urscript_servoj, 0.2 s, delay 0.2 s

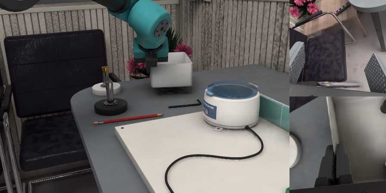R joints -14 80 35 9 38 134, 905 35 85, 41 49 -77, 77 -64 0, 3. L joints 10 31 144 -6 -58 114, 525 319 153, 89 -9 -45, -39 -68 -63, 94. Camera 305 -649 309, 60 72 -33, 76 -65 -4
servoj([-0.2443, 1.3953, 0.6163, 0.1541, 0.6693, 2.3322]) # right
rq_move(248) # right
servoj([0.1729, 0.5424, 2.5164, -0.1036, -1.0180, 1.9833]) # left
rq_move(0) # left

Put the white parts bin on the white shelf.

servoj([-0.2330, 1.2684, 0.8673, 0.1997, 0.5434, 2.2654]) # right
rq_move(254) # right
